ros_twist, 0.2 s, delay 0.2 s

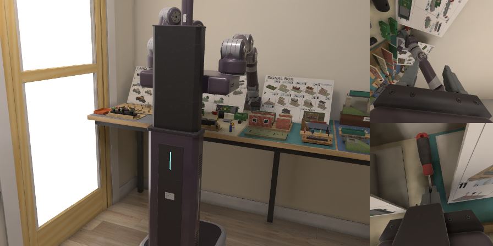R 672 -203 21, 51 -1 -86, 0 -100 2, 5. L 410 -16 249, 86 -50 -7, 24 29 93, 60. Base. Camera -1463 -570 507, 90 36 -26, 38 -92 3

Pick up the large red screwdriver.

right_twist: {linear: {x: -0.028, y: 0.000, z: 0.115}, angular: {x: 0.00, y: 0.14, z: 0.00}}
right_gripper: {position: 0.000}
left_twist: {linear: {x: 0.000, y: 0.000, z: 0.000}, angular: {x: 0.00, y: 0.00, z: 0.00}}
left_gripper: {position: 0.060}
cmd_vel: {linear: {x: 0.000, y: 0.000}, angular: {z: 0.00}}
